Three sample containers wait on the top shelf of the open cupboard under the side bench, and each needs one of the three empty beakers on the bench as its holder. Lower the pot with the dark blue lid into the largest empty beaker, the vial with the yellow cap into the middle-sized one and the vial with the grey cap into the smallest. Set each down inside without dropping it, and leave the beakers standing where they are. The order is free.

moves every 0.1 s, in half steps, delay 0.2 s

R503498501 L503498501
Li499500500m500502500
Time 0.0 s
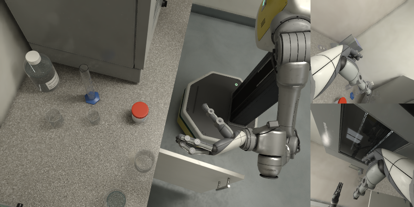C568 R556683439499490401401514500104t509490633i525612635m507613635r489613631e616757525 L545678306422495562562498578104t509510633i525388635m506387635r489387631e651750312

Li497500500m499521498r500511501
Li494500500m499547484r499545493
Li493500500m500559458r499564468
Lm501543454r500555443
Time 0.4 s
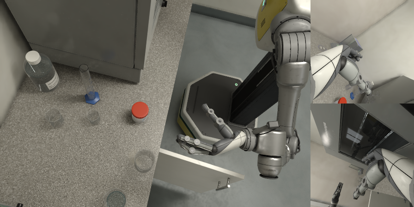C568 R556683439499490401401514500104t509490633i525612635m507613635r489613631e616756525 L545679306422495562562498578100t509510633i523387635m506400635r489393632e651750312

Li497500500m501519466r501526448
Lr501505472
Lm500501493r501500492
Lt500498501i499503501m500500495r501500498
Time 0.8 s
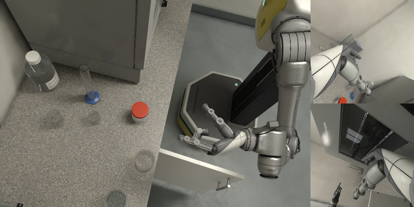C568 R556683439499490401401514500104t509490633i525612635m507613635r489613631e616756525 L545679306422495562562498578073t509510633i517388635m506453587r488457576e651750312

L505508507506500500500t501494501i500507501
L509524512516498496500t501491501i500510501r500500499
L510540516525496493500t501490500i500510500
L511550517531496493500i500510500
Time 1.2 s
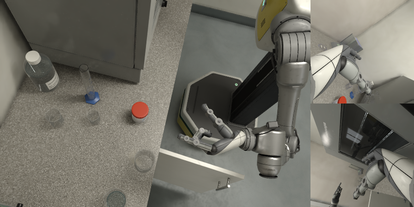C568 R556683439499490401401514500104t509490633i525612635m507613635r489613631e616756525 L545680307421494562562495578068t509507634i516393636m506453581r490457572e651750312

L509554520535498491500i500510500
L509552520537498491500t500498499i500510500
L511552519537498491500t501495500i500504500
L511552519535498491500t501491500i500503500
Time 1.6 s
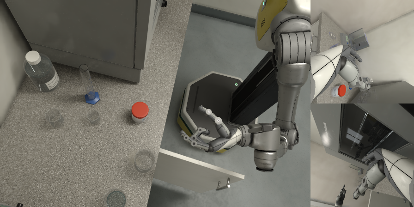C568 R556683439499490401401514500104t509490633i525612635m507613635r489613631e616756525 L547690310419484557559473576052t511498634i516406636m506453581r489457571e656756322

L511550519535498491500t499500500
L509550520535498491500t500491500i501513499m500500498r500499498
L509550518535498491500t500499500i500501500m500500499r500499500e512518555
L509550520535498491500e520510548
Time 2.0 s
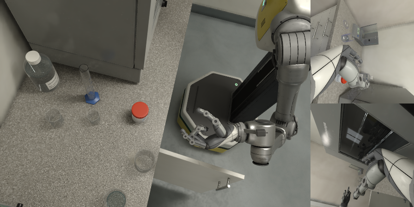C568 R556683439499490401401514500104t509490633i525612635m507613635r489613631e616756525 L549701314417475549555450567045t511493634i516411636m506453581r489457571e660761334

L511548519535498491500t500498499m500500501r500500501e536498536
L511548519535498491500e546488526
L511546519536498493500e546486522
L511548519536498493500t500491500i501511499m500500499r500500499e545484520
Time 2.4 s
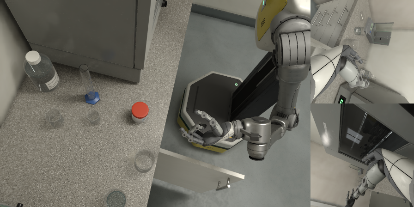C568 R556683439499490401401514500104t509490633i525612635m507613635r489613631e616756525 L550712317414468540550431552040t512489634i516412636m506453580r489456571e665763345

L511548519537498491500t500500501i500499500m501500500r500501500e544482516
L510548522537496491500i500498500e542482515
L510546522535496491500m500500501e539482514
L512546521535496491500e538480510
